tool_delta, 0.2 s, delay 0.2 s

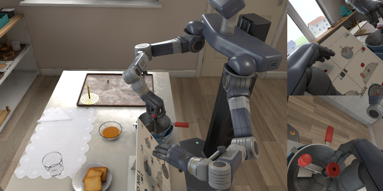R 68 810 915, 0 100 0, 94 0 -35, 35, tips 15 22 124, 23 72 125, 6 72 125, -10 40 66, -22 39 60. L 116 771 610, -29 87 41, 70 48 -52, 96, tips 15 12 123, 21 -106 124, 4 -106 125, -13 -107 122, -28 -104 102. Base. Camera 992, 1 61 80, 100 -2 0

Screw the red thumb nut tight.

R500501499500501519476t500510498i500495499m500495499r500500500l501500500 L500500500 B500500500
